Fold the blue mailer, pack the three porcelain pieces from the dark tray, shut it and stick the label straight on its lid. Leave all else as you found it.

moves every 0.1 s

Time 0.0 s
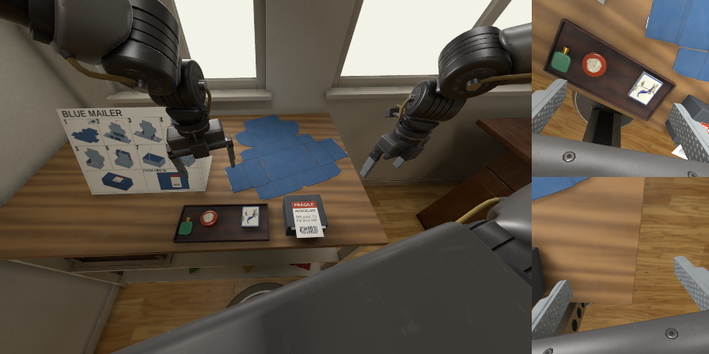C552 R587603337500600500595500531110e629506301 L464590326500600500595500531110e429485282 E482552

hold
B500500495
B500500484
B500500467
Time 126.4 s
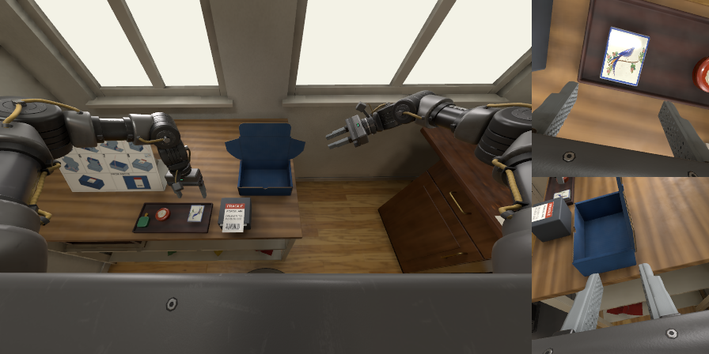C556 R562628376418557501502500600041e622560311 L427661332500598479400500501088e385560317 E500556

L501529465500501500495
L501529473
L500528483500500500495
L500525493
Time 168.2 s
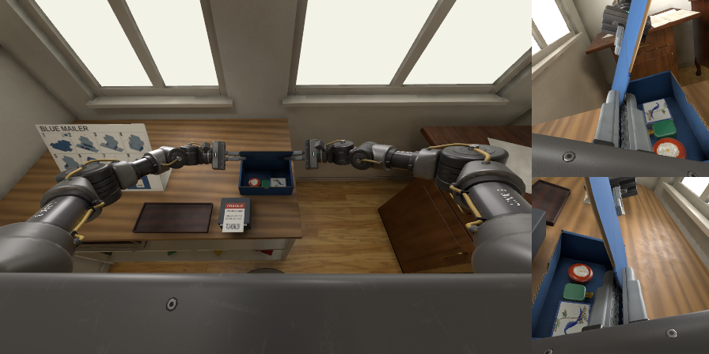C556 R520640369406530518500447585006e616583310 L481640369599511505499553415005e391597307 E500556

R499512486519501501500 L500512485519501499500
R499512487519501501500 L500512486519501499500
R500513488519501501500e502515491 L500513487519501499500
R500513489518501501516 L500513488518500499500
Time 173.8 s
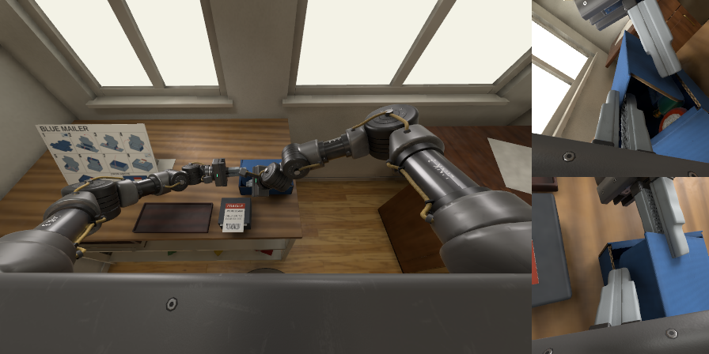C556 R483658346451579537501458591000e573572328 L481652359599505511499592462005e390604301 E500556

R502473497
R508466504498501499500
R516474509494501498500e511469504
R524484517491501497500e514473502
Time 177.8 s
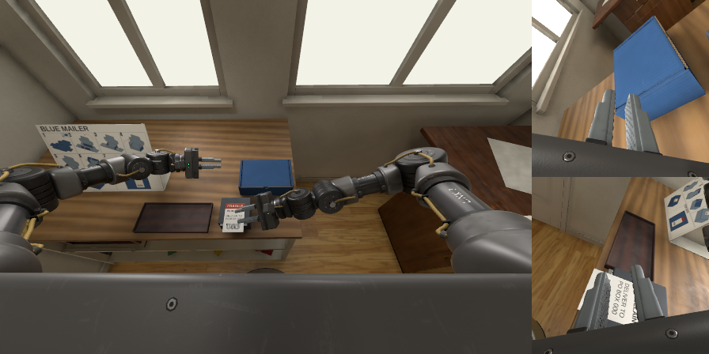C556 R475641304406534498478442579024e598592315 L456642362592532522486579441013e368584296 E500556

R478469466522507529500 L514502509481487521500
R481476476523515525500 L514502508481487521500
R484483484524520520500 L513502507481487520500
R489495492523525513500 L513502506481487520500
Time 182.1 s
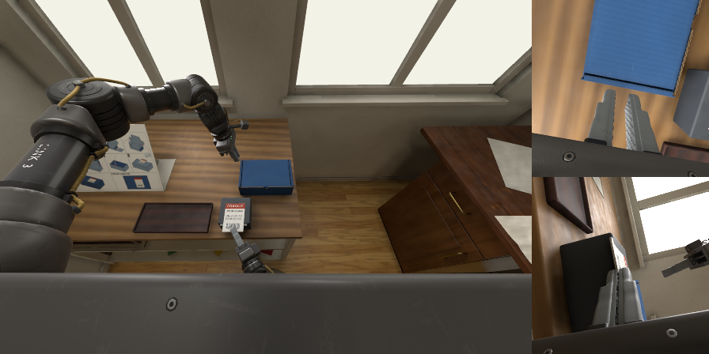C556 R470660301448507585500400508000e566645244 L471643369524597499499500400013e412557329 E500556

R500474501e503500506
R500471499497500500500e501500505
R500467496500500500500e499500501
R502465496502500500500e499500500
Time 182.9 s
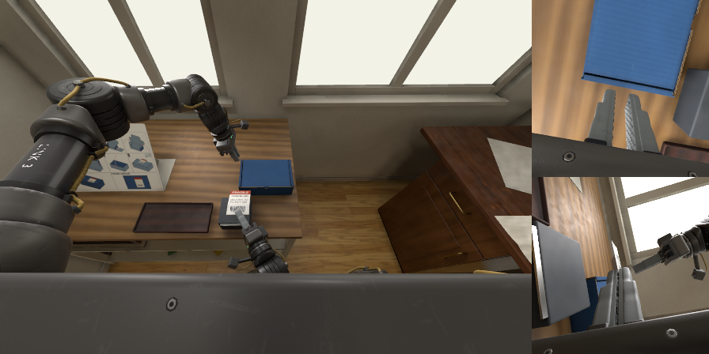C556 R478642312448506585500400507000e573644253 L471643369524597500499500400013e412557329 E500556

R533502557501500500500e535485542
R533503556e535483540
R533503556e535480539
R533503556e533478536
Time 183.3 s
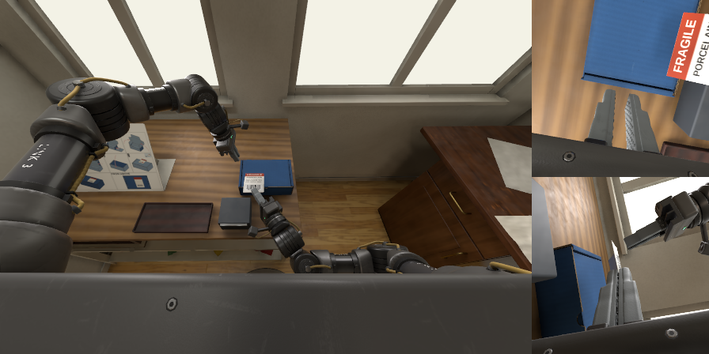C556 R491643334448505585500400506000e586638268 L471643369524597500499500400013e412557329 E500556

R533502557e531476534
R531502553
R521501535
R509501514
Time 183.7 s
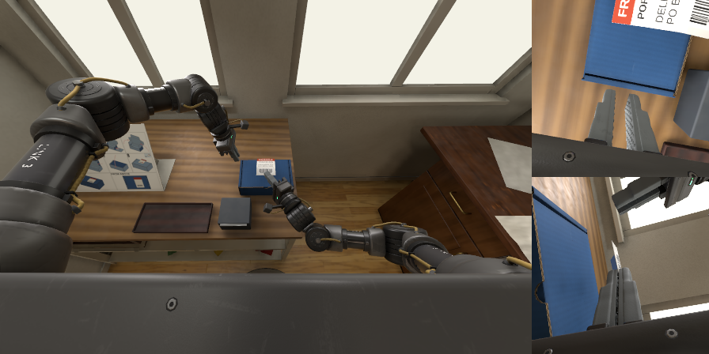C556 R501644351448506585500400507000e596629279 L471643369524597499499500400013e412557329 E500556

hold
hold
hold
R500500500
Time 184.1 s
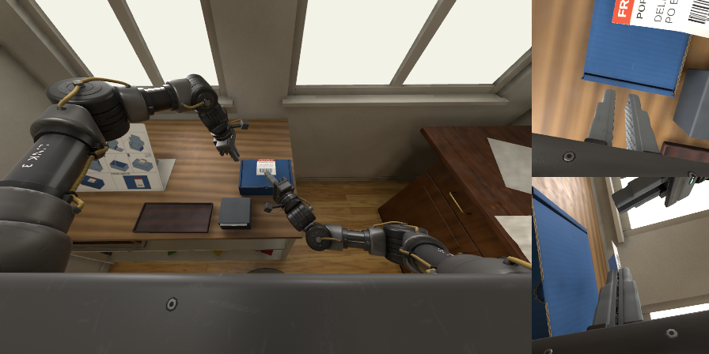C556 R501644351448506585500400507000e597629279 L471643369524597499499500400013e412557329 E500556

hold
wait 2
R499499500
hold
hold
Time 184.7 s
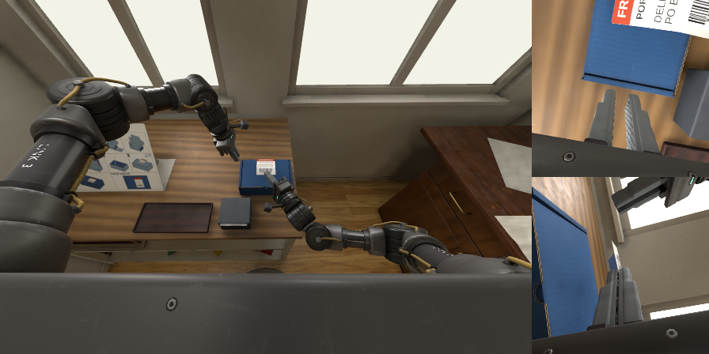C556 R501644351448506585500400507000e597629279 L471643369524597499499500400013e412557329 E500556

hold
R499511503498500500500 L515504501
R499523505496500500500 L531508503
R499528507495500500500 L542511504
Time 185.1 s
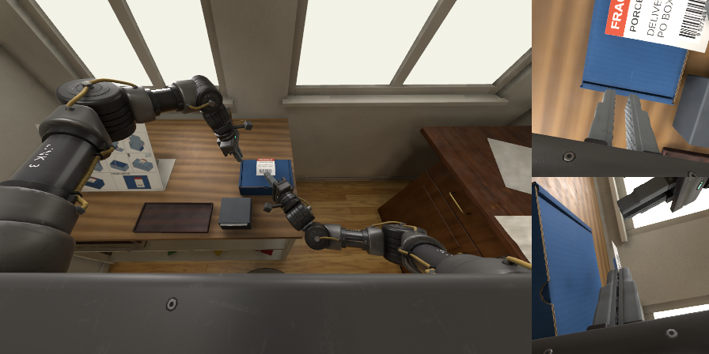C556 R501647352448508585500400509000e596630280 L476644370524597499498500400013e418559330 E500556

R500526506495500500500 L543511505
R500520505496500500500 L542511505
R499516502496500500500 L541511504
R500509501 L541511504
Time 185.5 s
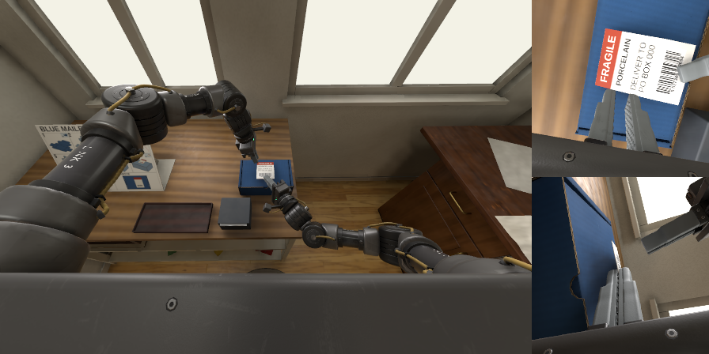C556 R500656354448512585500401515000e594631279 L493649371524597499498499400013e434562331 E500556

L539511504
L526517503
L512523501
L500524500
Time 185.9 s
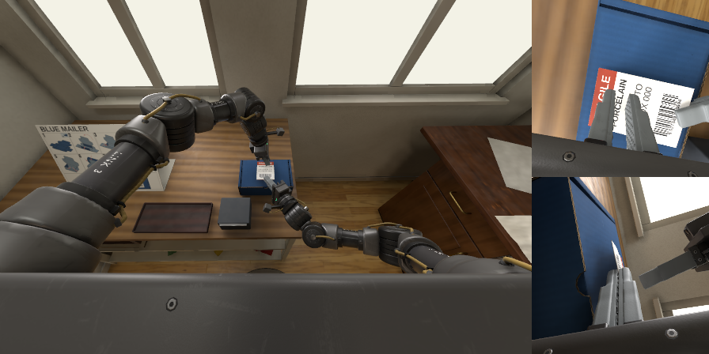C556 R500657354448513584501401516000e593631279 L503655372524597499498499400013e447567330 E500556

L498521500
L499516500
L501511500
hold
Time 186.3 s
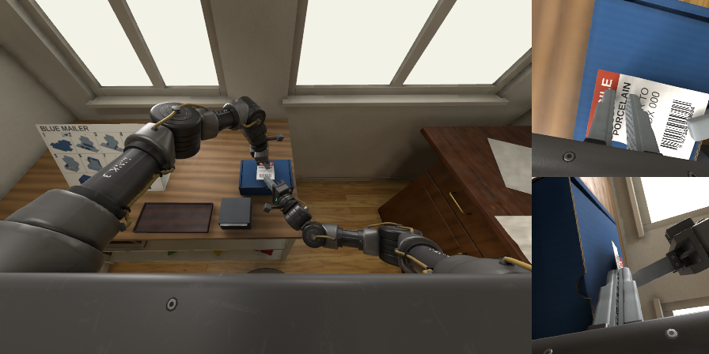C556 R500657355448513584500401516000e594631279 L503661372524597499498500400014e450571329 E500556

hold
hold
hold
hold
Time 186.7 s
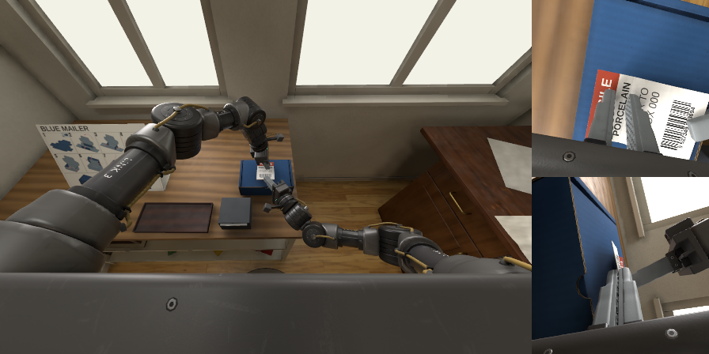C556 R500657355448514584500401516000e594631279 L503661372524597499498499400014e451571329 E500556

R500500500500500500500
hold
hold
hold
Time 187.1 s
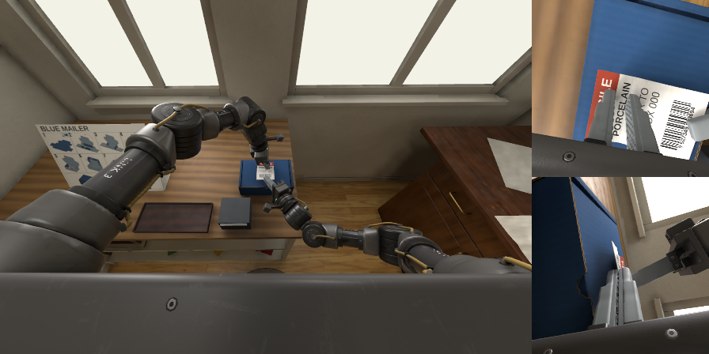C556 R500658355448514584500401516000e594631279 L503661373524597499498499400014e450571329 E500556

R500500501500500500512
hold
hold
hold
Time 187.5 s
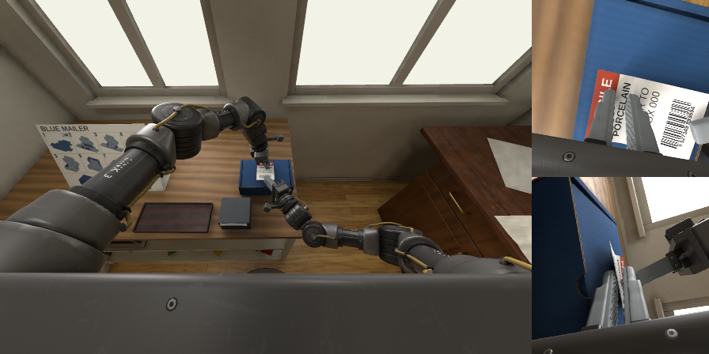C556 R500657355448514584500401516013e594631279 L503661373524597500498500400013e450571329 E500556

hold
hold
hold
hold
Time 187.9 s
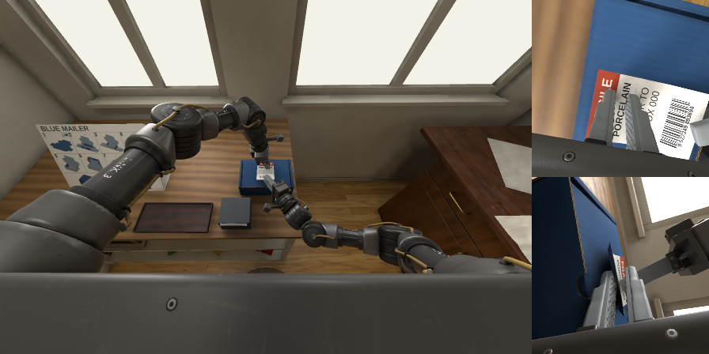C556 R500657355448514584500401516012e594631280 L503661373524597500499500400013e450571329 E500556

R501500497
R500499489501500500500
R500498480
R500497473501500500500
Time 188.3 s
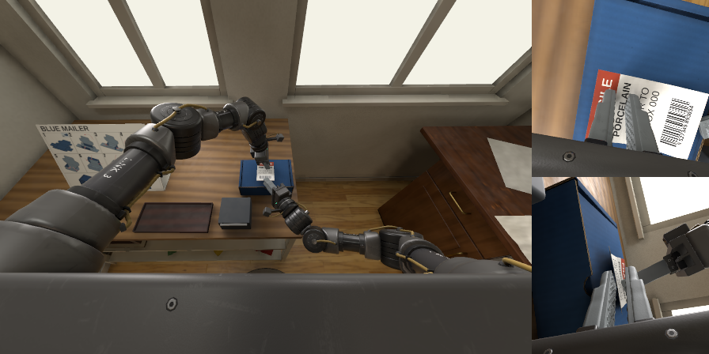C556 R500657349448513584500401515012e594632277 L503661373524597500499500400013e450571329 E500556

R501495468502500500500 L500501500
R501492463503500500500 L501493500
R508489463504500500500 L501488496
R524487472e525496484 L500490486
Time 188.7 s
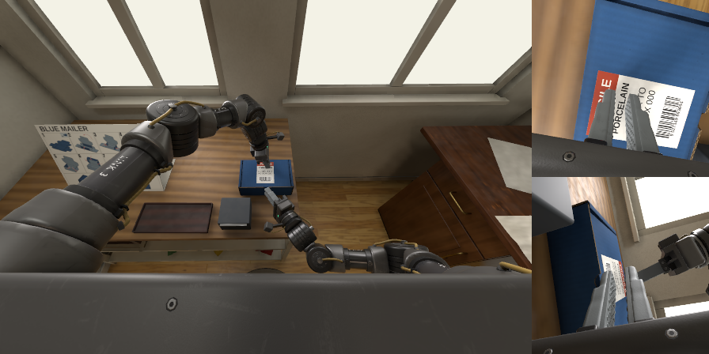C556 R502653335448510585500401512012e597634268 L503659371524597500499500400013e449569329 E500556

R540487483502500500500e539486490 L499497476
R549486492e546479493 L499501473
R552487495e548476492 L500503476
R552487496e547473492 L500507484
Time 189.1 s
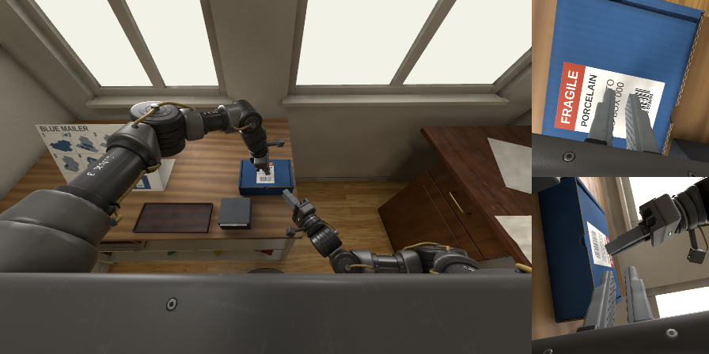C556 R521648332448510585499401511012e613627264 L503659362524597500499500400013e440570330 E500556

R544489496e539475492 L500509491
R526493498 L500510497
L499509499
hold
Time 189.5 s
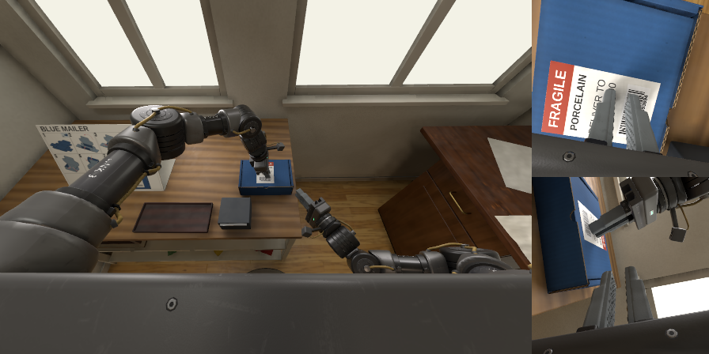C556 R530646331448509585500401511012e624621263 L503662361524597500498500400013e439573330 E500556

R499500501 L499502500
L499494500
L499489497
L500490488
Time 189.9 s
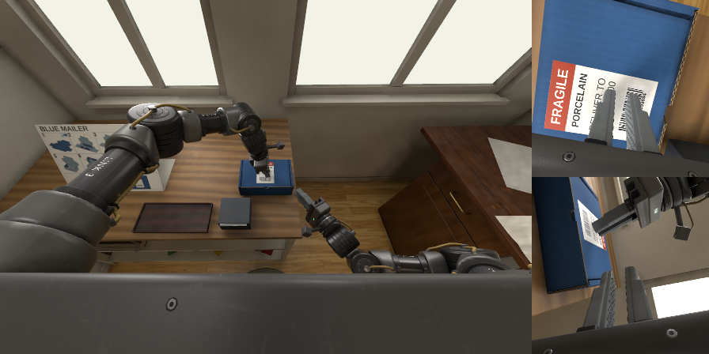C556 R530646331448509585500401511012e624621262 L503659360524597500499500400013e438571329 E500556

L499499481
L500506484
L500509493
L500511498
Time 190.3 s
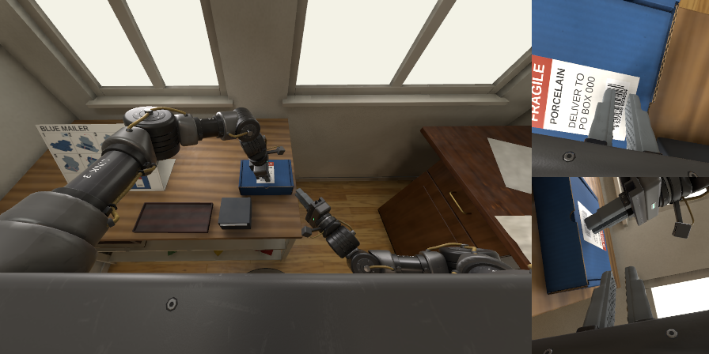C556 R530646331448509585500401511012e624621262 L503661355524597500499500400013e435573329 E500556

L500509500
hold
hold
hold
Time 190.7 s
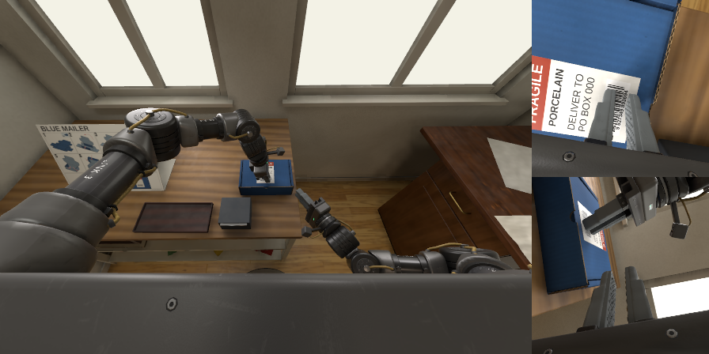C556 R530646331448509585500401510012e624621263 L503662356524597500499500400013e435574330 E500556

hold
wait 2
R500501502
hold
hold
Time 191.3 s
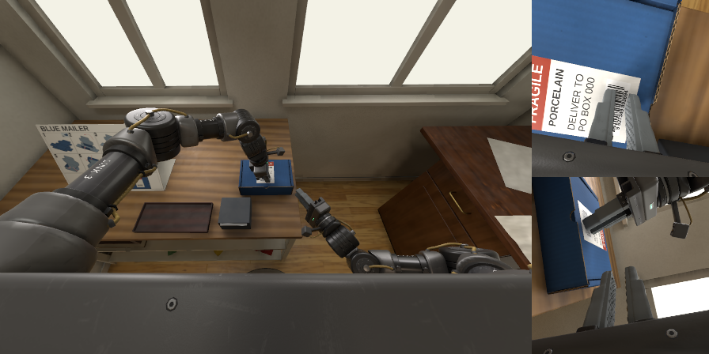C556 R530646331448509585500401510012e624621263 L503662355524597500499500400013e435574329 E500556

hold
R501500501500500500538 L500491500
L498475500499500500527
R500500500 L493459501
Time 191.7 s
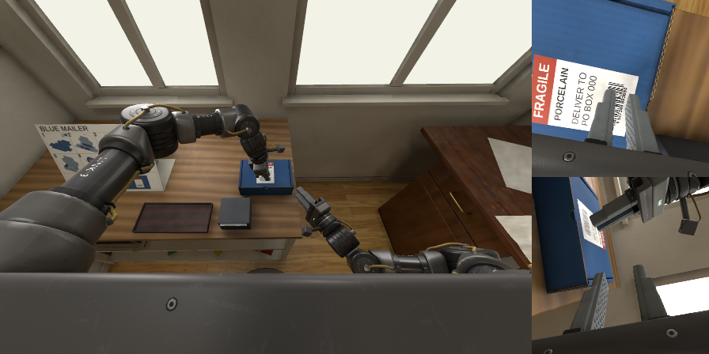C556 R530646331448509585500401511029e624621262 L503658355524597500499500400013e434572329 E500556

L482454499500500500537e475469504
L465461498
L448471498
L439480499
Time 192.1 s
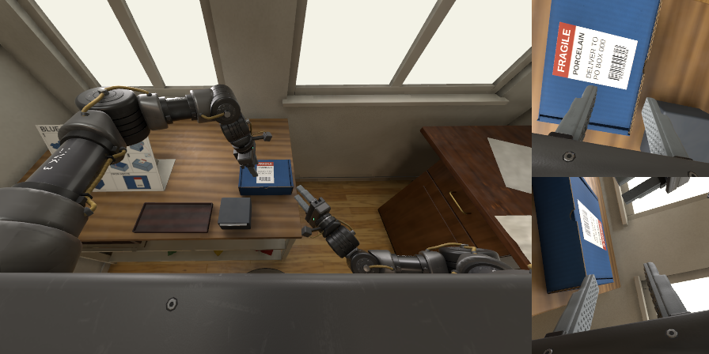C556 R530646331448509585500401510050e623621263 L491643355524597500499500400050e420562330 E500556

L437481500
L438481499
L442482498e451484484
L462488498
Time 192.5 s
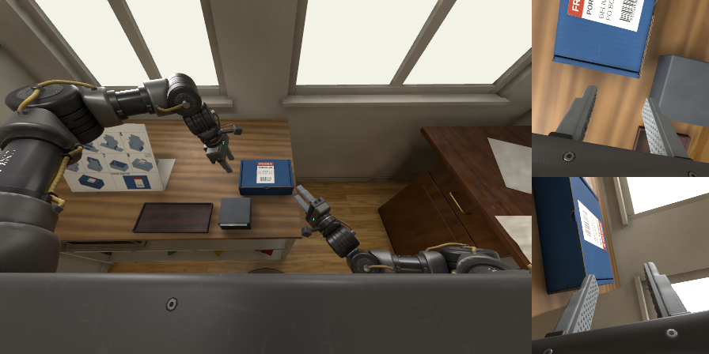C556 R530646331448509585500401510050e624620262 L465635354524597500499500400050e399557325 E500556

L483495499
hold
hold
L501500500
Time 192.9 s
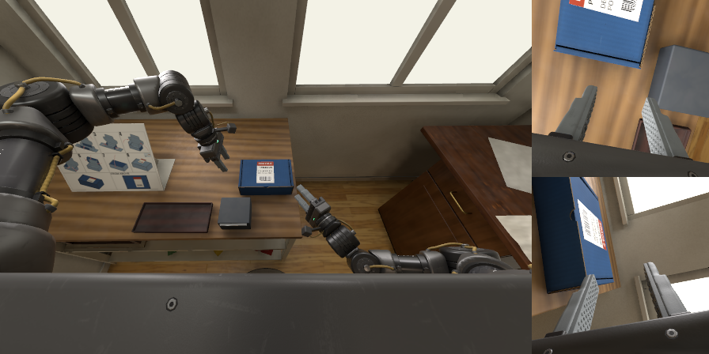C556 R530645331448509585500401511050e624621262 L463634354524597500499500400050e395555323 E500556

hold
hold
R499500499 L498500500
R499500499 L498500501
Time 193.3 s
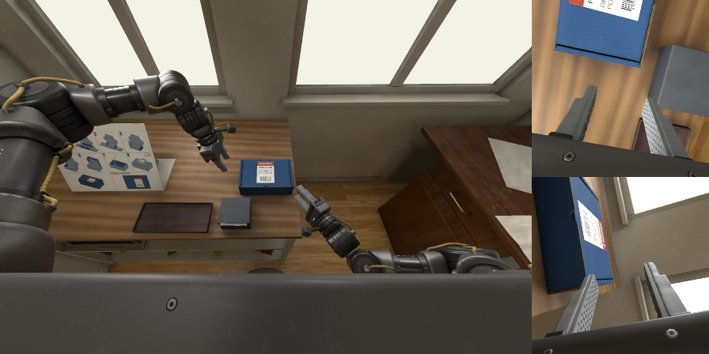C556 R530645331448509585500401510050e624621262 L463634354524597500499500400050e396555323 E500556

hold
hold
hold
hold
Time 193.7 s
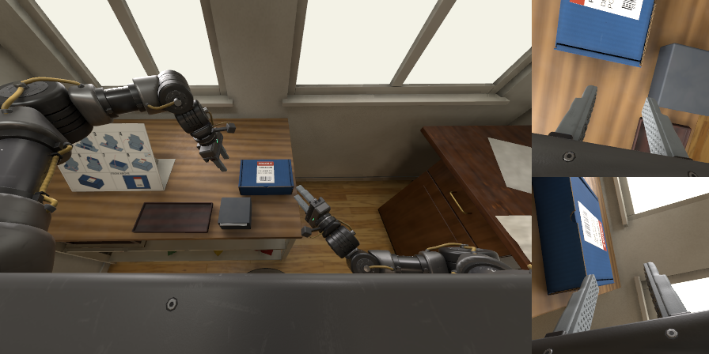C556 R530645331448509585500401510050e624621262 L462634354524597500499500400050e395555323 E500556

hold
hold
hold
hold
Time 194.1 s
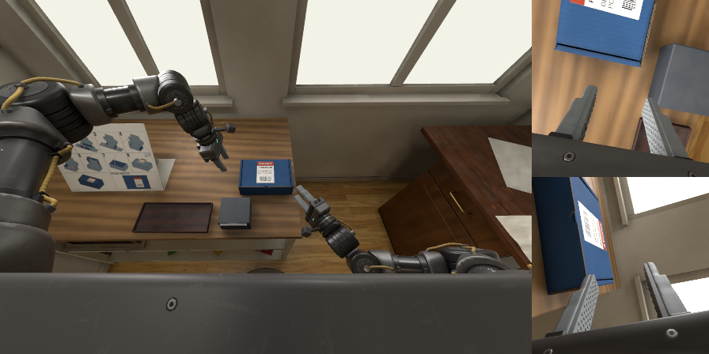C556 R530645331448509585500401510050e624621262 L462634354524597500499500400050e395555323 E500556

done
